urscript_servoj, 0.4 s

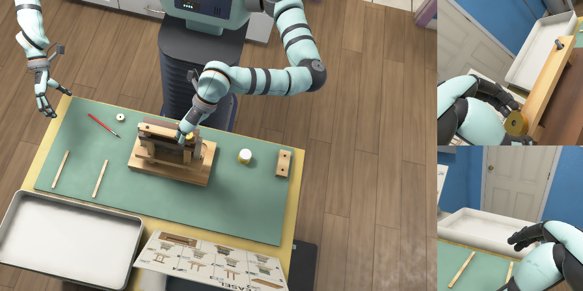R joints 37 98 -50 109 109 -16 37, 493 -352 221, 19 59 -79, 98 -15 13, 79, tips 13 -7 104, 20 85 105, 5 85 105. L joints 86 47 -56 98 96 -93 73, 541 64 320, -1 1 -100, -92 39 1, 34, tips 13 -16 104, 20 -63 105, 5 -63 105. Torso joints 299. Base. Camera 999 161 1312, -41 -1 -91, -21 97 9
servoj([0.6525, 1.7038, -0.8785, 1.9084, 1.8989, -0.2736, 0.6417]) # right
rq_move(4) # right
set_thumb([0.013, -0.007, 0.104]) # right
set_index([0.020, 0.085, 0.105]) # right
set_middle([0.005, 0.085, 0.105]) # right
servoj([1.4926, 0.8238, -0.9854, 1.7034, 1.6699, -1.6262, 1.2670]) # left
rq_move(146) # left
set_thumb([0.013, -0.016, 0.104]) # left
set_index([0.020, -0.063, 0.105]) # left
set_middle([0.005, -0.063, 0.105]) # left
set_torso([0.299])
set_base([0.000, 0.000, 0.0000])

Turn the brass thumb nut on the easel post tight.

rq_move(2) # right
set_thumb([0.013, -0.007, 0.105]) # right
set_middle([0.005, 0.086, 0.105]) # right
servoj([1.8061, 0.6854, -1.3575, 1.5866, 1.8983, -2.0676, 2.4331]) # left
rq_move(144) # left
set_middle([0.005, -0.063, 0.106]) # left
set_base([0.000, 0.000, -0.0001])
